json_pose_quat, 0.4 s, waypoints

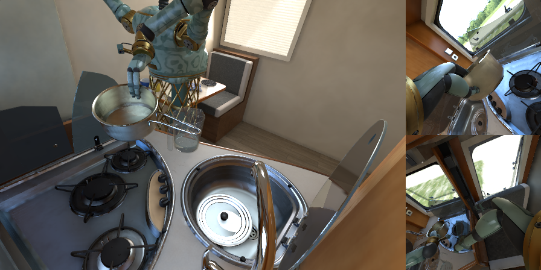R 302 -63 935, 21 83 -52, 87 -40 -28, 81, tips 13 -10 103, 18 89 104, 3 90 105. L 434 262 639, 22 19 -96, -74 -61 -29, 0, tips 10 -37 103, 17 -50 102, 4 -50 106. Camera 766 689 875, -72 -41 -56, -56 82 12
{"right": {"position": [0.302, -0.063, 0.935], "rotation": [0.362, -0.766, -0.413, -0.333], "gripper": 0.081, "thumb": [0.013, -0.010, 0.103], "index": [0.018, 0.089, 0.104], "middle": [0.003, 0.090, 0.105]}, "left": {"position": [0.434, 0.262, 0.639], "rotation": [0.136, -0.896, 0.419, -0.059], "gripper": 0.000, "thumb": [0.010, -0.037, 0.103], "index": [0.017, -0.050, 0.102], "middle": [0.004, -0.050, 0.106]}}

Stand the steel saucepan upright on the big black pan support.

{"right": {"rotation": [0.362, -0.766, -0.413, -0.334]}, "left": {"position": [0.508, 0.271, 0.554], "rotation": [0.145, -0.784, 0.593, -0.115], "thumb": [0.016, -0.060, 0.092], "index": [0.017, -0.040, 0.100], "middle": [0.004, -0.038, 0.100]}}
